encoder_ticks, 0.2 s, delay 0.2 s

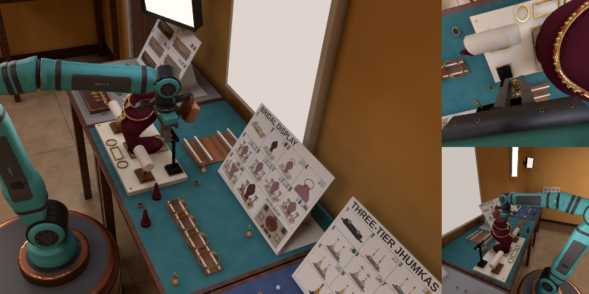R joints -7 -16 113 4 83 -14, 487 67 153, -3 7 -100, -34 94 8, 19. Camera 473 -1267 1125, 12 79 -60, 99 -11 6
1972,1871,3337,2099,2996,1891,19

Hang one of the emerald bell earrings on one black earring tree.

1971,1871,3336,2098,2997,1886,34
